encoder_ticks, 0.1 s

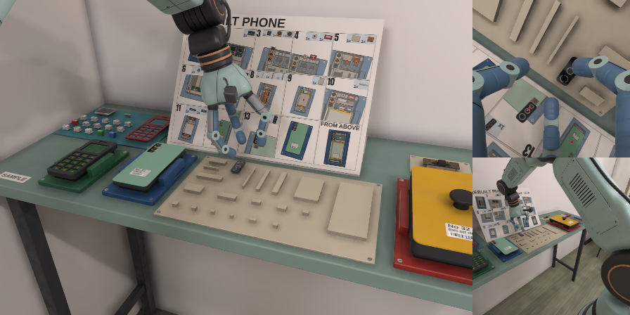R joints -1 33 78 -21 59 -83, 569 -70 64, 3 -30 -95, -8 95 -30, 50, tips 0 -33 147, 28 16 146, -28 17 147. Torso joints 211. Camera -39 -345 397, 79 38 -48, 42 -91 -2
2041,2422,2935,1811,2722,1101,50,0,-33,147,28,16,146,-28,17,147,211

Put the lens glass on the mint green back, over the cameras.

2041,2424,2937,1810,2718,1105,50,0,-33,147,29,16,146,-28,16,147,211
